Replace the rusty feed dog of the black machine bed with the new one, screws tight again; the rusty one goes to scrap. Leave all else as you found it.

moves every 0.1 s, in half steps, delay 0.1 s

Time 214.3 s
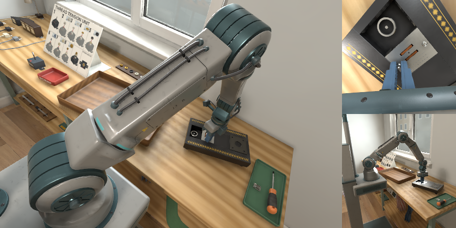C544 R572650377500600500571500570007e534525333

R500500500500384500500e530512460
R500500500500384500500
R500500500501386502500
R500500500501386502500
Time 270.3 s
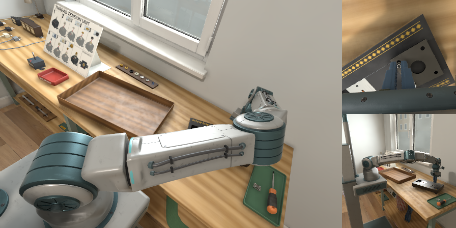C544 R604646385500600500576500435007e560564312

R498510501
R498510501
hold
R500502500
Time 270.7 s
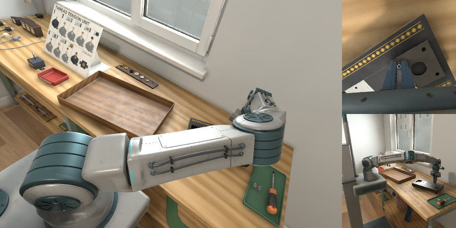C544 R604648385500600500576500435007e560565312

hold
hold
R500500500500502500515
hold
R500500500500500500500
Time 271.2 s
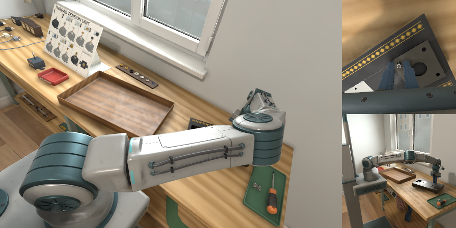C544 R604648385500600500576500435016e560565312

hold
R500496500
R500488500
R500478500
R500470500
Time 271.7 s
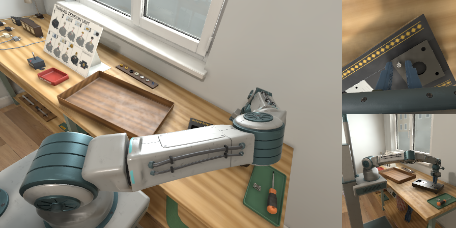C544 R604647385500600500576500435022e560565312

R487470501498496494500
R466478500492490484500e492458490
R448486499488484475500e488446492
R442490499485482472500e484444502
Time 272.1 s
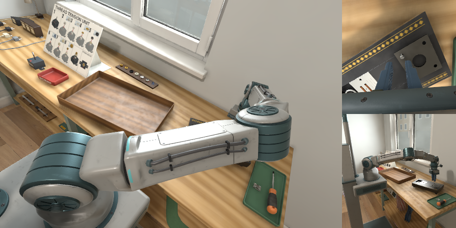C544 R601642385505600498578495437022e559559311

R442494499485482472500
R441500502485482472500
R439500502485482472500
R439500504485482474500
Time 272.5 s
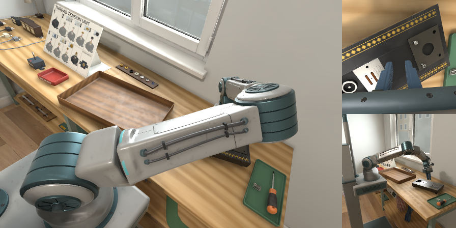C544 R589641385526596489581472449022e555548313

R441502504485482474500
R442504501485482472500e474478544
R443506503485482472500
R443508503485482474500
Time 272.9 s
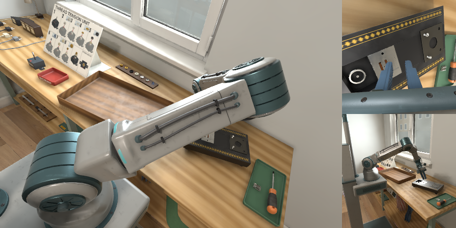C544 R575641385549585484578448466022e549540322

R449516503485482474500
R456526502487482473500
R469528503489486478500
hold
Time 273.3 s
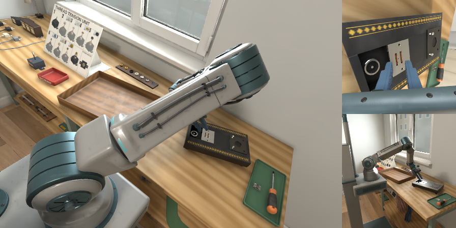C544 R565645386567573484570431481022e544540333

hold
R501500497500500500500
hold
hold
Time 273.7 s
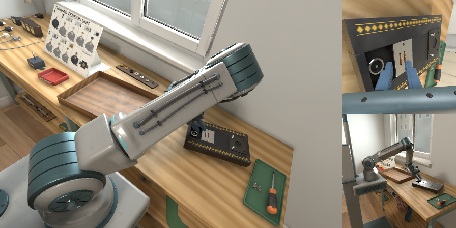C544 R565647386569571484569429484022e543542337

R512510497e509514496
R522522496
R525526492
R519522495
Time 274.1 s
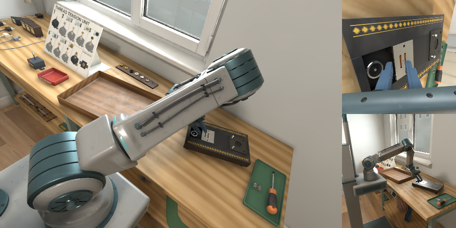C544 R567650385569571484569429483022e544544336

R514514497
R508508499
R504496499
R500488500
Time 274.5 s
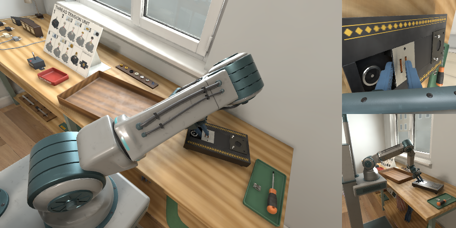C544 R570652385569571484569429483022e545546336

R500480500
R502476499
R506474498e499484487
R508474499e499486487
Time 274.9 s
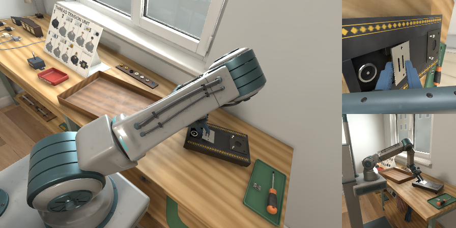C544 R570648384569571484569429484022e545543335

R510478498e499488487
R512480497
R509488496
R504494499
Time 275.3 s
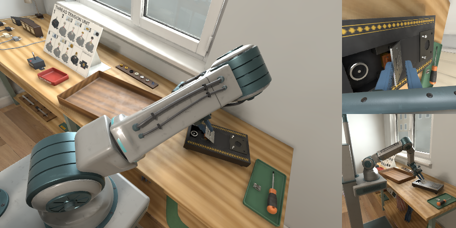C544 R572644384569571484569429484022e545540332

R500500500
hold
R500500500500500500477
hold
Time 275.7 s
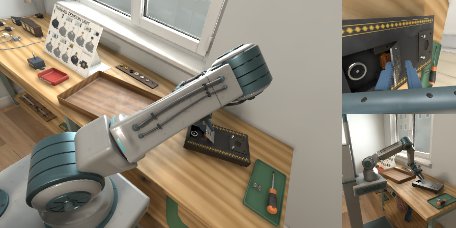C544 R572643384569571484569429484020e544540332

R500500500
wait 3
R500492500
R500484500
R500478500
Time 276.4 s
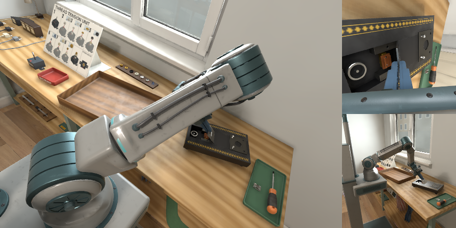C544 R572643384569571484569429484002e544539332

R502478495499500498500
R514486469496500489500
R527496438495500481500e505494485
R533508425495500476500e511502483
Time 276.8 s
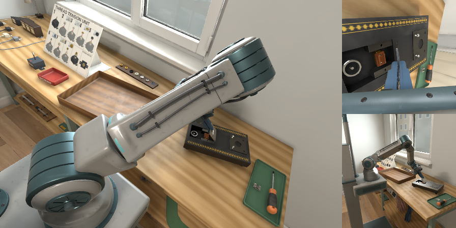C544 R573639383570570484568428484002e543536331

R529514431495502481500e511510489
R517522457497502486500e510518498
R508524482
R502518495499500498500
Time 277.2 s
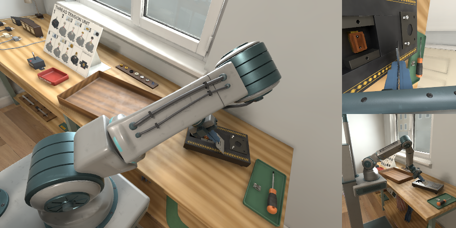C544 R579642369579558481556418486002e545538328

hold
hold
R502498499500500500514
hold
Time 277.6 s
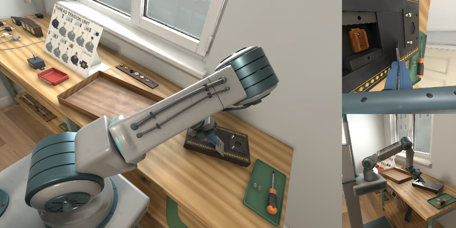C544 R580644368580557481555418487002e546540329

R497500499
R492506501
R488512503
R486514503
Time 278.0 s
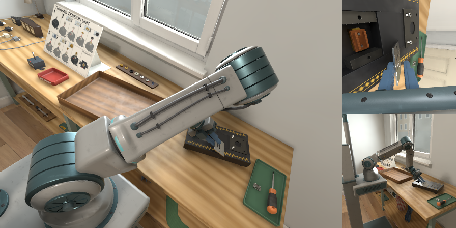C544 R579644368580557481555418487016e546540329

R486512503
R486508503
R488504503
R488502503
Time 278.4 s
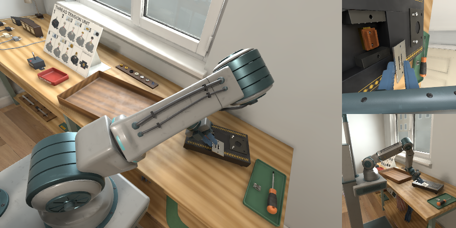C544 R577647368580557481555418487016e546542331

R484502504
R481500505501498502500
R482496509510496509500e505488479
R487492510522492517500e511474451
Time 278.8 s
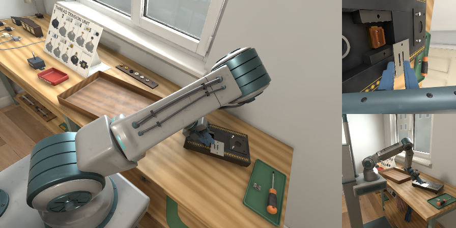C544 R574647369580557481555418487016e545542333

R491492510526490522500e512468437
R490492513527488524500e508468437
R491494516527488524500e509474434
R493494516528490523500e510480432
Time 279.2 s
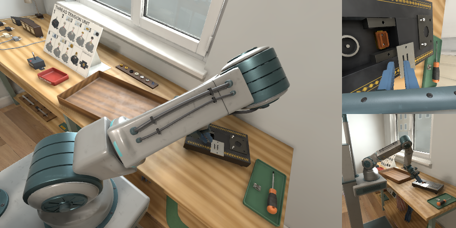C544 R571646371573568494566428479016e547536322

R498496516528490523500
R498498516526488522500
R500498517526488522500
R504498520528488523500
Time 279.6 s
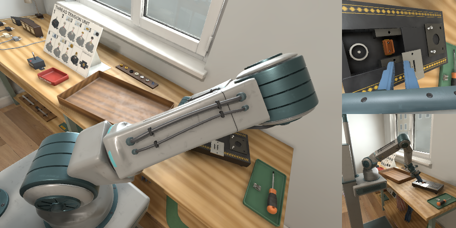C544 R570645375560578514578444472016e549533309

R505498519528488523500e515514430
R505500519528490523500e517522433
R505500519528490523500e516526436
R506500521528488521500e513528441
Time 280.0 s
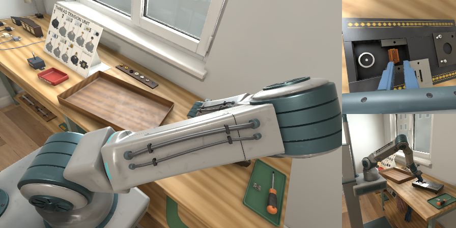C544 R570645379543583536589466470016e552535295

R507500519526488522500e513530446
R508498520526488522500
R508496520528490523500
R507498517526490522500
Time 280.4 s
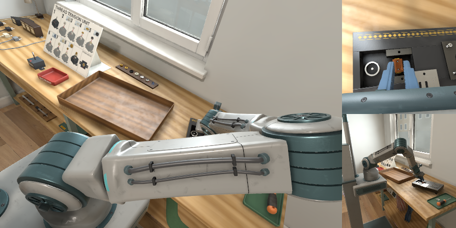C544 R572644383527580554595486473016e554541285

R504498509516494513500
hold
R499500503503498501500
R500500500
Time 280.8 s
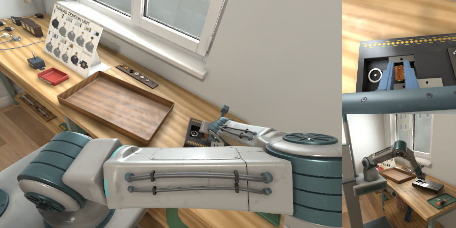C544 R573644386516575564597499477016e556544280

hold
R498500501500500500516
R500506500
R500512500
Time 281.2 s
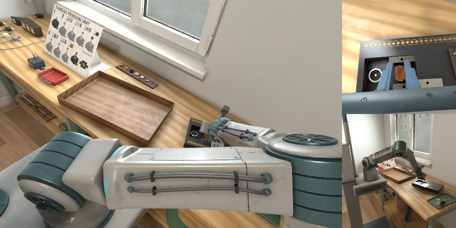C544 R573644386515574565597500477032e556544280

R502520499
R500524500
R500526500
R500522500
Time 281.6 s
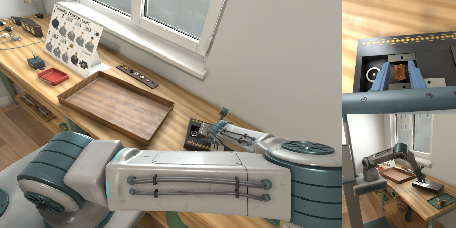C544 R573647386515574565597500477032e557549280

R500518500
R499514498
hold
R500502500
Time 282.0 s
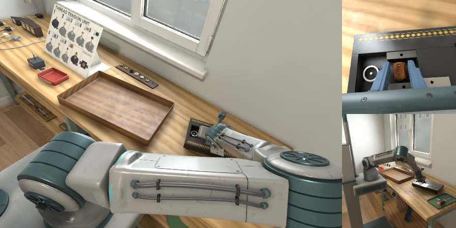C544 R573652386515574565597500477032e559553279

hold
hold
R500500500500502500468
hold
R500500500500500500500
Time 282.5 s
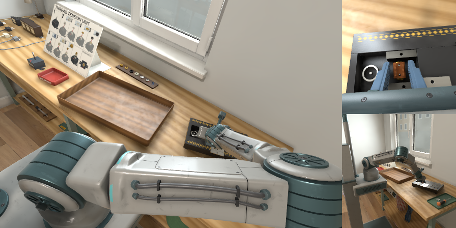C544 R573652386516574565597500477024e559554279

hold
R500498500
R500492500
R500486500
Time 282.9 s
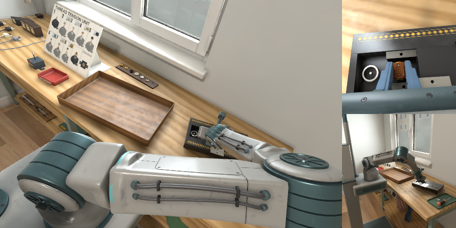C544 R573652386516574565597500477021e559554279

R500480500
R494474502
R472458511498498501500
R443446520498496501500
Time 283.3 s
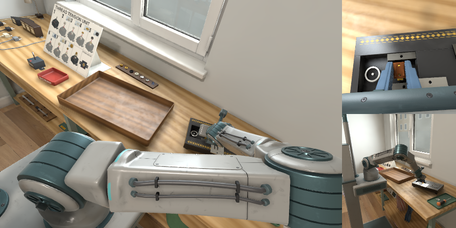C544 R573648386516574565597500477021e557549279

R415460531496496500500
R399484537496496500500
R392498542498496501500e516532530
R392500542498496501500e518536540
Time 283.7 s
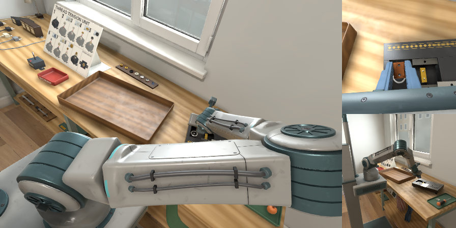C544 R557641391514576563598499479021e556543284

R392500542498496501500e514532557
R392500542496496501500e509524567
R392500542496496501500e505522578
R391498540497496499500e499520586
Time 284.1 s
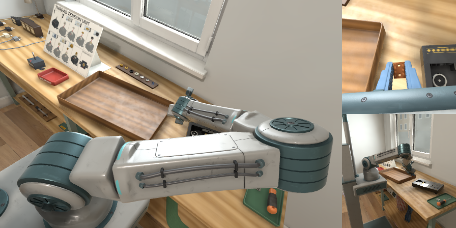C544 R534641400512577562598499482021e559550295

R391500540497496499500e492518595
R392500542496496501500e485518600
R392500542496496501500e480518602
R391500540498496501500e471520606
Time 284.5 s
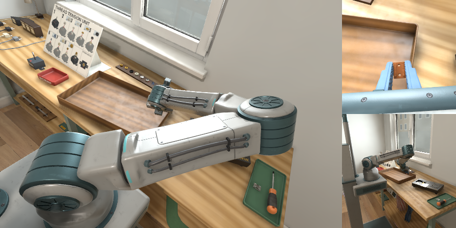C544 R515641407511578561599499484021e557554314

R391500540498496501500e465514604
R391500540496496501500e455512606
R392500542496496500500e448512604
R392500542497496499500e441514601
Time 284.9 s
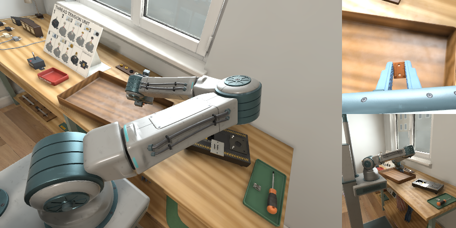C544 R489641417508580560599499488021e550557335

R394498542498496501500e434516595
R393498540498496501500e433512586
R393500540498496501500e427510582
R391500540498496501500e419514579
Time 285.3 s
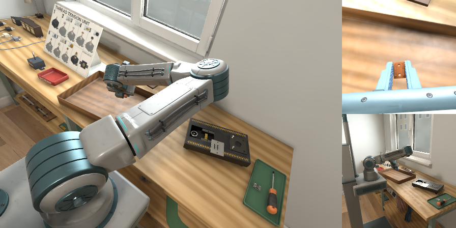C544 R467641425506581558600499490021e537560355

R391498540496496501500e417516573
R391498540496496501500e412514567
R391500540498496501500e410514561
R393500540498496501500e410520555
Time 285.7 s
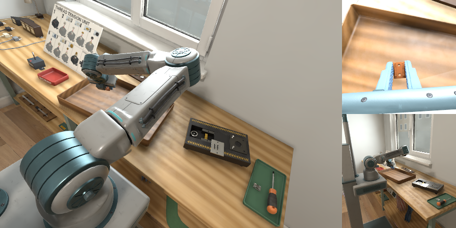C544 R444641434504583556600499493021e519563371

R393498540498496501500e409520548
R393500540498496501500e403516542
R392498542498496501500e401518537
R391498540498496501500e398520531
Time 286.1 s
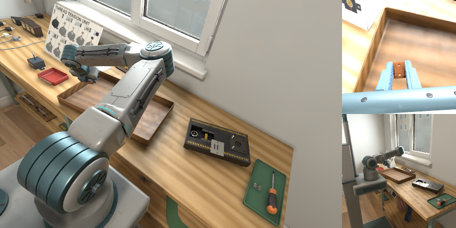C544 R425641441503584555600499495021e499566381

R393498540498496501500e396520526
R393500540498494501500e394522520
R393502540498494501500e389522513
R394506542498496501500e386528506
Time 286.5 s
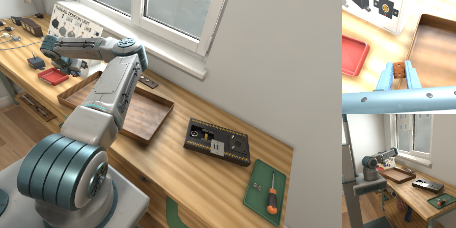C544 R399641450501585553600500499021e478571386

R394510542498496501500e382536499
R396514541498496501500e376540490
R402518536498496501500
R416516533
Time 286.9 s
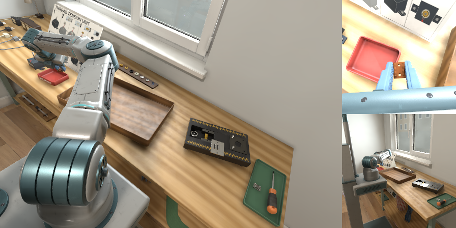C544 R377643459500586550600500501021e453578386

R452510519501498502500
R484502508
hold
R503498501
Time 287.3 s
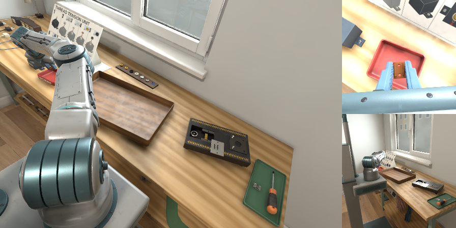C544 R365645463498587550600500503021e437582382

R498506501
R496534501
R494566500
R494574500
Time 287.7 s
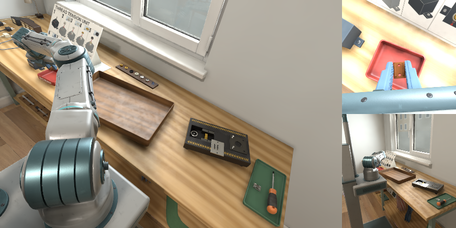C544 R365648463498587550600501503021e436583382

R497560499e484540491
R500532500e490524495
Re496512500
R500500500
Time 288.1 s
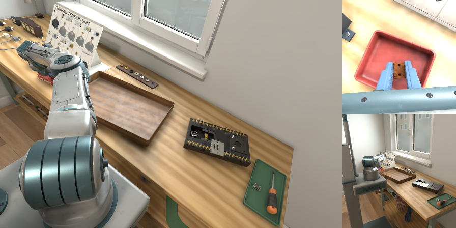C544 R364660463498587550600501503021e433591380

hold
R502500499500500500511
hold
hold
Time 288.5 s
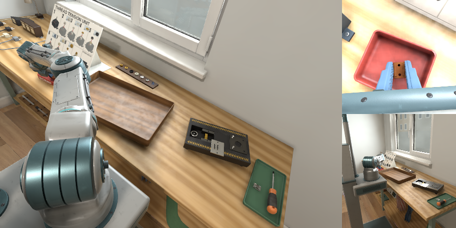C544 R364660463498587550600501503021e433591380

hold
R500496500
R500484500
R505470496500502500500
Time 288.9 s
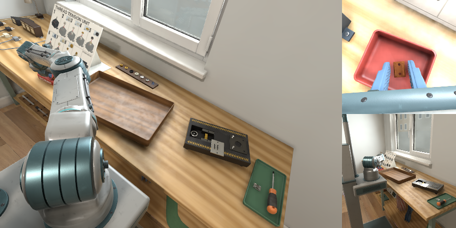C544 R364660463498587550600500503032e433591380

R536454482501510497500
R573446467501518497500
R595446458501524497500e606446529
R601454456501526497500e602456520
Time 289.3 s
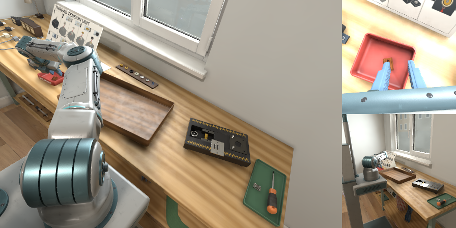C544 R374651459503586551600499495032e443583384

R601464456501526497500e595460512
R601472461499524498500e582460507
R567484474499516498500e550474502
R526494490e515490500
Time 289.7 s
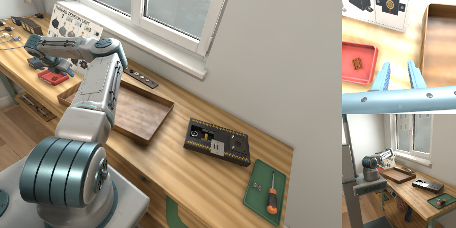C544 R394644450513585550597498478032e463574387

Re498500501
hold
hold
R545498484499510498500e534492500
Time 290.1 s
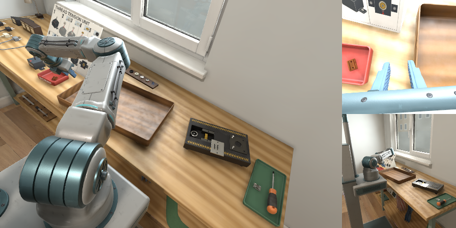C544 R395643450514585550597498476032e466573387

R588496468501520497500e568482497
R616494461501524497500e588482494
R613498460501524497500e582480489
R611500461501526497500e580482486
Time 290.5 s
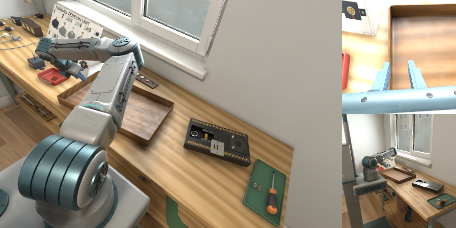C544 R412643444522585548593497464032e477570386

R611500461501526497500e579484482
R611498461501526497500e577482478
R611500461499526496500e574482475
R613498460500526496500e577488472
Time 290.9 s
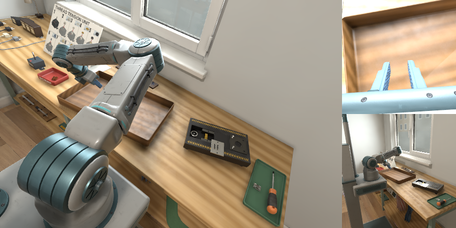C544 R435643436531584545585496448032e493566383

R613500460501524497500e576488468
R611500459501524497500e574488465
R609500460500524496500e569484462
R609500460500526496500e568486459
